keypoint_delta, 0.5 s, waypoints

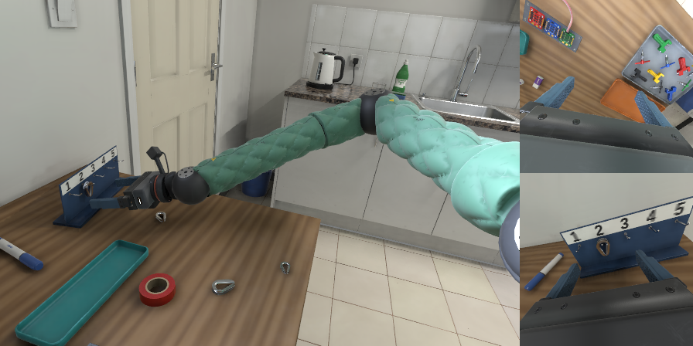R -322 408 682, -96 24 11, 12 1 99, 100. L -262 239 34, 0 100 0, 6 0 -100, 110. Camera 467, 4 42 90, 99 -10 0

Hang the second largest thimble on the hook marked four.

R473519524509503562489498427 L500500500500500500500500500
